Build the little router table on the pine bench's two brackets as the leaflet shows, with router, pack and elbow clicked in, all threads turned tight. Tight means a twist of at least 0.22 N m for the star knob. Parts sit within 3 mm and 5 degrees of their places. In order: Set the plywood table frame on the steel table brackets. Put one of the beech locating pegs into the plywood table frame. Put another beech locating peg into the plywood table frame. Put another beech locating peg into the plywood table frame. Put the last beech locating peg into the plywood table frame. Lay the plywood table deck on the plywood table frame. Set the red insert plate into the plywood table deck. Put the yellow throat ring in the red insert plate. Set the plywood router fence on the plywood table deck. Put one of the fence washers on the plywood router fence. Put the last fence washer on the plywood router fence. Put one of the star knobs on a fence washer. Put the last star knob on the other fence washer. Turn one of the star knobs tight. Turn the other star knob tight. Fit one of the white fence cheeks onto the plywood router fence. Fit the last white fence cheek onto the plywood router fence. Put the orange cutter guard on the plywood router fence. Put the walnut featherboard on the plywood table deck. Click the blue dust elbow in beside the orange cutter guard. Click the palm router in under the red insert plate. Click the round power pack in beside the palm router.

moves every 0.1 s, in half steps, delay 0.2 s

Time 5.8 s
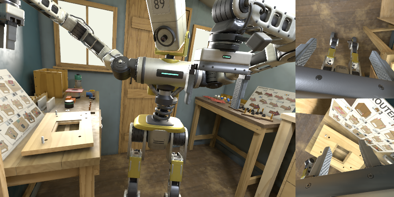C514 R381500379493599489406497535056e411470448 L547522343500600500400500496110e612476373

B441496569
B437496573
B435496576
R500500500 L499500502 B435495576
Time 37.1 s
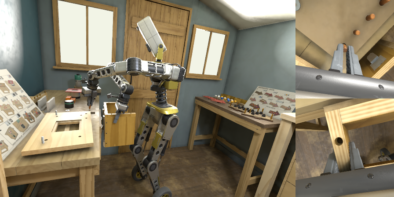C514 R458594458470595490468500595018e439519521 L409581484481597517567500574009e484507448

R491506501
R487510500511500506500
R487508502
R493508502
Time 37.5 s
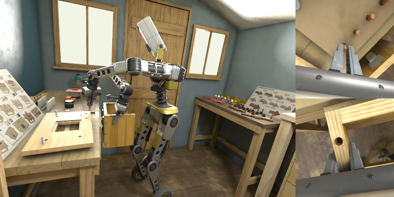C514 R457596457470595490468500595018e439520521 L409581484481597517567500574009e484507448

R499510504
R501512504
R500510506
R500502506
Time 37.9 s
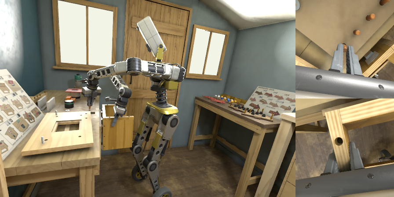C514 R455600456470595491469499595018e439523521 L409581484481597517567500574009e484507448

R501496504
R501492504
hold
hold
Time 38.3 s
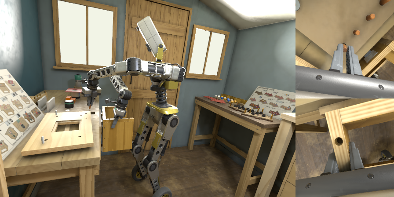C514 R456602456470595491469499595018e440524520 L409581484481597517567500574009e484507448

hold
R498492506
R496494507
R495496509
hold
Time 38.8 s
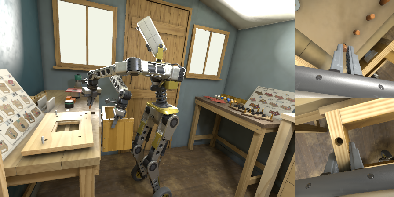C514 R455603457470595491469499595018e439524521 L409581484481597517567500574009e484507448

hold
R496492505
hold
R496496505
R496508505
R498522506
R498532506
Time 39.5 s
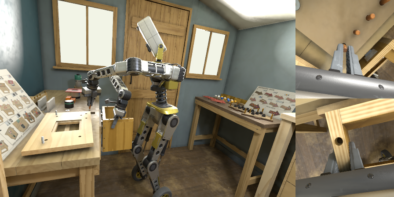C514 R455603457470595491469499595018e440525521 L409581484481597517567500574009e484507448

R496534507
R496516507
hold
hold
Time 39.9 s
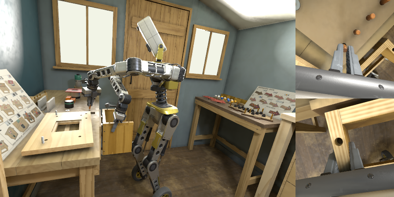C514 R455610457470595491468499595018e441529521 L409581484481597517567500574009e484507448

L503498497
L518486479
L536474455
L555464438
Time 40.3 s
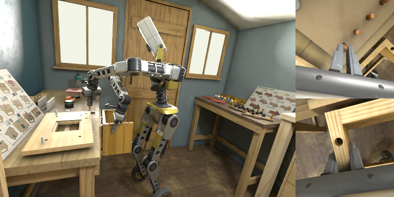C514 R455610457470595491468499595018e441529521 L410580484481597517567500574009e485506445

R496494505 L568462432503500499500e563464427
R496496505 L573460430e573460430
R496506505499500502526 L577462429e577466436
L580462432e584472440
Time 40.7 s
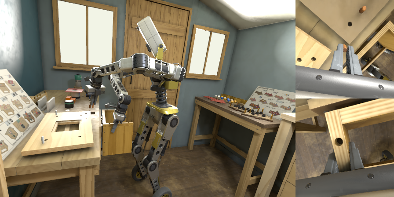C514 R455610457470595491468499595018e441529521 L422573470480596518567500574009e498499430

L582466433e588476446
L583466436e590482453
L583464436e595486458
L583466436e599494464
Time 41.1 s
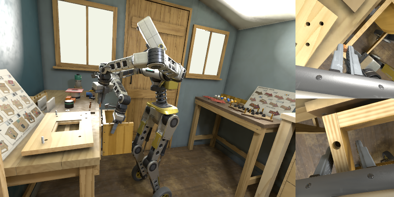C514 R455611458469595490469500595044e441529521 L442564454480596518567500574009e518493418

R500496500 L585466436e600494473
R500470500e494478498 L587468437
R499442502501500498500e487460502 L585468438
R496422507502502494500e477452511 L584468440
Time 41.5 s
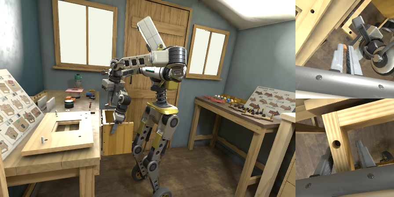C514 R455610458469595491468499595044e440527521 L458557442480596518567500574009e540492411

R487416514503504491500e469452521 L580470445498500499500
R465430534505508487500 L567476453
R444450557508510484500 L550482464
R432464568508508484500 L525490481
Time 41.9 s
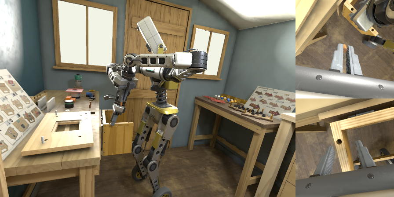C514 R453593460474596492470500595044e433517526 L476551430480596517567501574009e560496410

R432472570505508487500
R431474572504508489500e453480581
R429474571503508491488e462478580 Le500496500
R429476571505508491500e469484578
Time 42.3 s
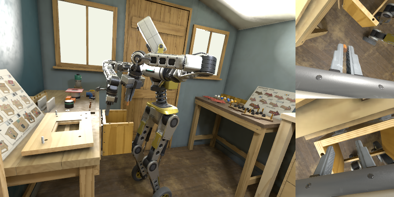C514 R437585476485599498477499597044e422513544 L480549426481597517567500574009e563497411

R431476572505508491500e475488580 Le500504500
R431478572503508492500e480486582
R429480573503508492500
R427476570503508492500
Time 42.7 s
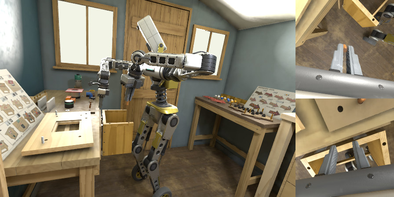C514 R424580490491600501482498598032e416510561 L480549426481597517567500574009e563498411

R429480571503508492500 L500500500
R432482568502508494500
R436484563499508496500e501494558
R452488549499508496500e503490546
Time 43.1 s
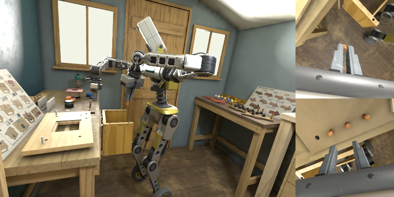C514 R408576506497600502488497599032e415509577 L480549426481597517567500574009e563497411

R467494533497508497500
R484500516
R494500506
R500500500
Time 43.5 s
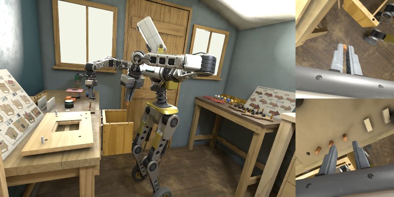C514 R399574515500600501493499600032e415508585 L480549426481597517567500574009e563497411

hold
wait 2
R501500498
R502502494
hold
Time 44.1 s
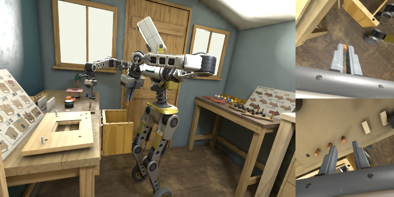C514 R399574515500600501493499600032e415508584 L480549426481597517567500574009e563497411

hold
hold
R500526500 L484518516495512496500
R503550499498502499500 L467536535492526493500
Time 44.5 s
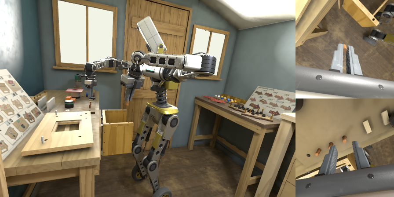C514 R399574515500600501493499600032e415509584 L480549426481597517567500574009e563497411

R501558498 L450548548491538489500
R500548500 L443552555493546489500
R500528500 L440556558497552490500e387494510
R500510500500500500468 L439558560498554493500e389504517
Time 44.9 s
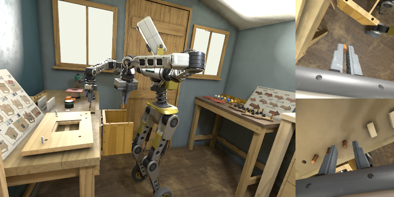C514 R399585514500600500494500600032e415514583 L469560437494599515587498550009e545494410

R500500500 L440562558501556496500e395518521
L445566555503556497500
L451568551508554501500
L458570547511552506500
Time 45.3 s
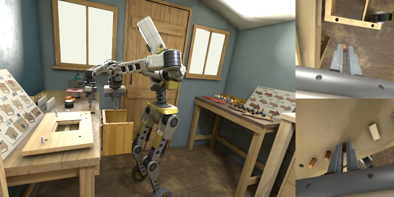C514 R399586514500600500494500600009e415514583 L457574450505598517599494510009e521498415

L470564532514544509500
R500498500 L482552517514532509500
R500486500 L492528506508516507500
R502472501 L499508502503504503500
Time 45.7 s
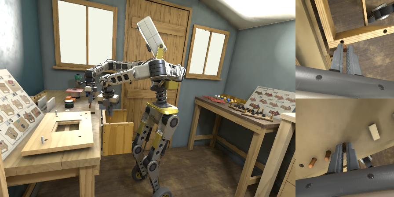C514 R399586514500600500494500600009e415514583 L451585455506597524598499482009e512509418

R510466501499500502500 Le500494500
R522470499499498504500
R549484498501498504500
R575498498
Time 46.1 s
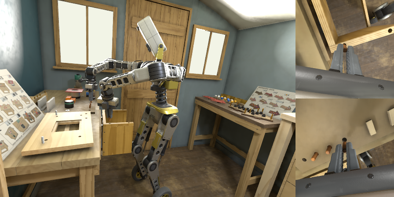C514 R403579514498600499493500600009e415511584 L451587456505597525598500480009e512509418

R589508499e500496500
R591514500501500498500e499500496
R587520498501500496500e498506487
R578526499e498512482
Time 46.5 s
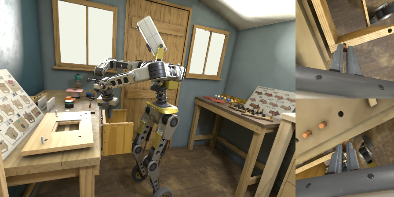C514 R421581514497600500493500600009e415511584 L451587456505597525598500480009e512509418

R555530500499500496500
R532532500 L500502500
R513522500
hold
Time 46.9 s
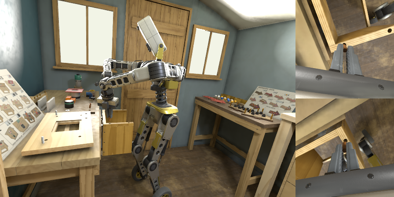C514 R431586514500600500494500600009e415514582 L451586456505597525598500480009e512509418

hold
hold
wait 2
R498500499500502500500
hold
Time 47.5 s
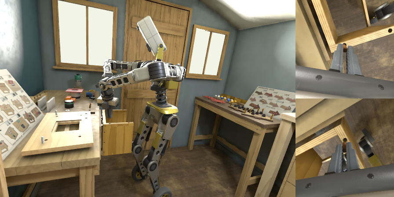C514 R432587514500600500493500600009e415514581 L451587456505597525598500480009e512509418

hold
hold
R499512502 L502512501
R501522503 L502522501501500498500
R499524502 L502524501
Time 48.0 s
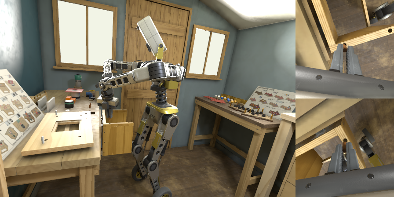C514 R432588514500600500494500600009e415515581 L451587456505597525598500480009e512510418

R500520500 L500520500
R500518500 L500518500
R500518500 L502520501
R498518499 L502528501
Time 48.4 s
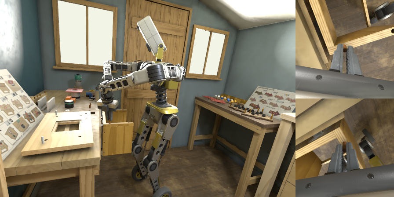C514 R432592514500600500494500600009e415517581 L451591456505596526598500480009e511512418

R498518499 L502534501
R498512499 L502536501
hold
hold
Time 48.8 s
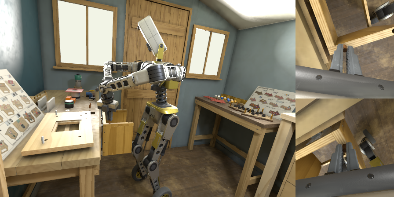C514 R432596514499600500494500600009e415519580 L451592456505596526598500480009e511514418

R500500500
R500500500500500500518 L500502500500500500518
hold
hold
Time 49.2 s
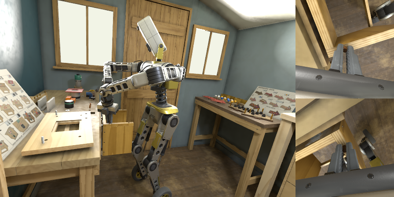C514 R432596514500600500494500600012e415519581 L451595456505597526598500480009e511514418

hold
hold
hold
R500496500 L500494500
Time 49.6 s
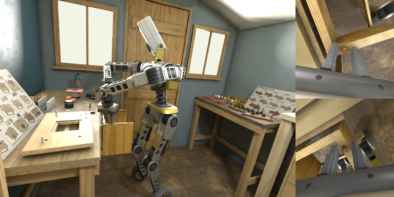C514 R432596514500600500494500600027e415519580 L451596456506596526598500480027e511514419

R500478500 L500470500500498500500
R499462502e501492504 L494446504500494500500e505466498
R499472502e499480504 L468440527499486502500e481466512
L441448549497478503500e456474529
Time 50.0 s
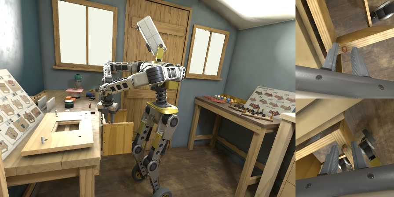C514 R432593514500600500494500600027e415517581 L451591456505596526598500482027e512511418

R500498500 L422456560497476503500e441480543
L419464563497478503500e435482554
L418466565497478501500e437484561
L418466565497478501506e437490567
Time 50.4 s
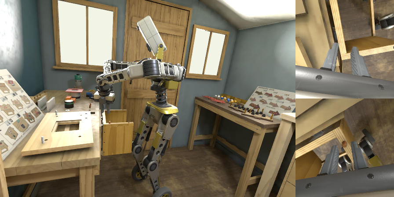C514 R432591514500600500494500600027e415515581 L438581466500597524600501497027e500506427

L417470564499478504500e440498570
L417476564499478504500e444500578
L419480563499478502500e444502589
L426484561502478501500
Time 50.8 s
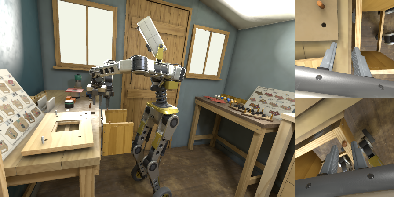C514 R432590514500600500494500600027e415515581 L420574480494597522599503513033e487505443

L446498547505480498500
L466510531508482496500
L483510513504488499500
L494504504502496501500
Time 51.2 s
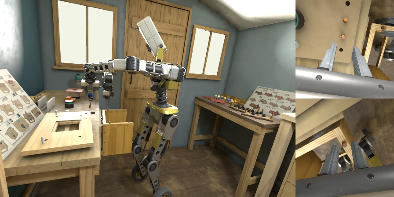C514 R432590514500600500494500600027e415515581 L407572492493597523596500528033e479509459

hold
hold
L502526501
L504552501
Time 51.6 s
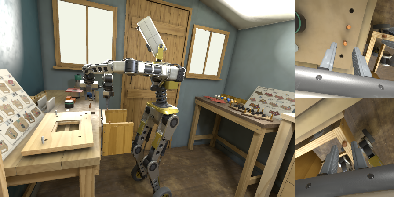C514 R432590514500600500494500600027e415515581 L406573493492597525595500532033e479510459

L502560505
L500550506
L501528504
hold
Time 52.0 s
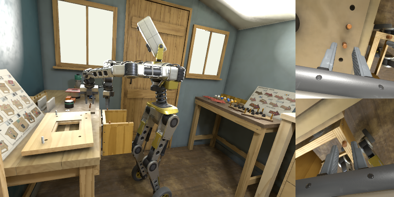C514 R432590514500600500494500600027e415515581 L406583494492597525595500532033e478516460

L500500500
L500500500499500502468
hold
hold
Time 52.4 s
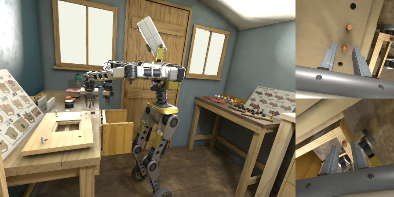C514 R432590514500600500494500600027e415515581 L406585494492597525595500532032e478517460

hold
L500498500
L499484502
L501468498498500499500
Re500500500 L511462480e508466477
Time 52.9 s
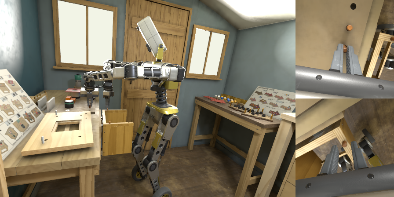C514 R432590514500600500494500600027e415515581 L406584494491597525595501532009e478516460

R494498498500500500506 L522460459498498499500
R473486493 L537460436501498498500
R445472488 L546458423
R424460480500498500500 L550460416e551462420
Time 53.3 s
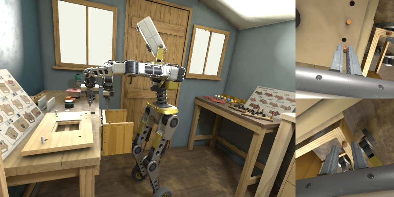C514 R431590514500600500494500600033e415515582 L409576488491597523595501533009e482508450

R414450473 L550464422502502501500
R414444468 L547472438
R422448469 L538480456
R438460477 L521490476
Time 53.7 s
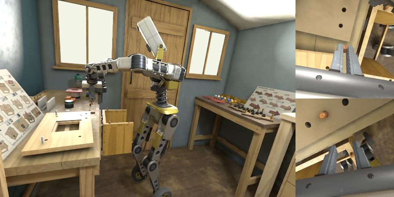C514 R414581509500600500493500600033e415511579 L420568471491597524595501532009e494502434

R458476486
R479490493 L500500500
hold
hold
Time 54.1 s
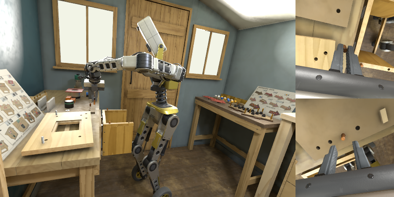C514 R402573505500600500493500600033e414509575 L424566467491597524595501532009e496501431

hold
R500500500
L503502503501502498500
L523508520500508494500
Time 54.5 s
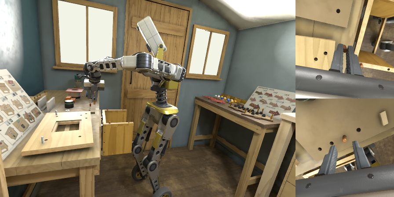C514 R402573505500600500493500600033e414509575 L424566467491597524595501532009e496501431

L545518541499518489500e497496503
L560526559499528485500e493498508
L566530571499536485500e487502514
L568532578498540487500
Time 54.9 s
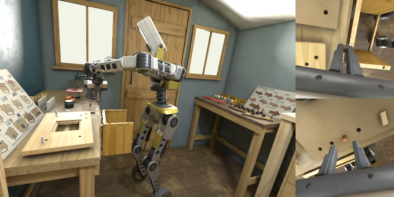C514 R402573505500600500493500600033e414509575 L434570477504597524598492516009e496501432

L567530582499542489500
L566526584503546492500
L566522584504548495500e475508530
L564516585503550497500e476502532
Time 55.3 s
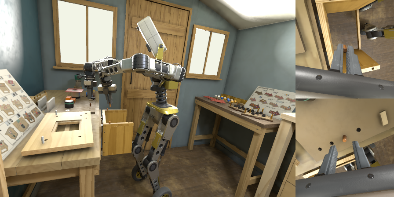C514 R402573505500600500493500600033e414509575 L447576492516596521598486488009e491503436

R500506500 L562512585504550501500e475504536
R501528498e500506494 L557506585508552509500e478504533
R503552499 L549504580511550512500e481502531
R503558499 L534508562512538515500
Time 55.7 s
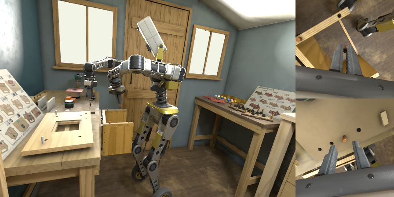C514 R402575504500600500493500600033e414510575 L460578511522596517587489452009e486504444

R500550500500502500500 L519512543511526512500
R500530500 L508508520508514509500
R500510500500500500468
R500500500 L500502500
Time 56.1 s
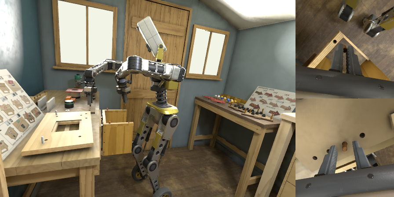C514 R402586504500600500494500600033e414514574 L465580521517597519575500433009e484505447

hold
hold
R500498500
R500484500
R500472500
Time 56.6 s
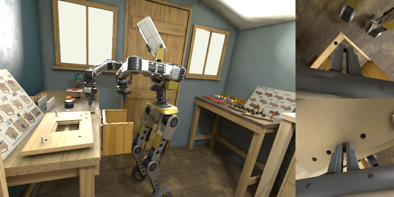C514 R402586504500600500494500600009e414514573 L465580521517597519575501434009e484506447

R500478500
hold
hold
hold
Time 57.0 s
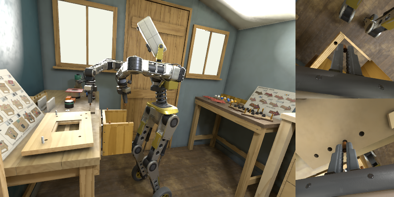C514 R403582504500600500494500600009e414513574 L465580521517597519575501434009e484506447

L492516504501500498500
L485532507
L484534509501500498500
L486524510
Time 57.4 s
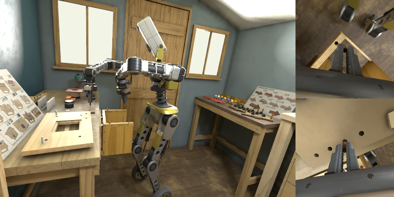C514 R402582504500600500494500600009e414513574 L464584521518596520575500434009e483508449

L487518508
L487514506
L492514504
L497514501
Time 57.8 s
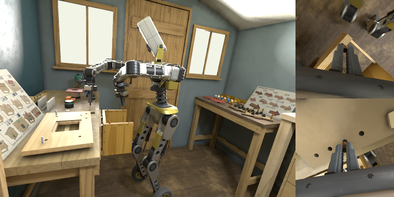C514 R402582504500600500494500600009e414513574 L461588523518596520575500434009e482512451

L500516500
L500516500
L500516500
L500516500
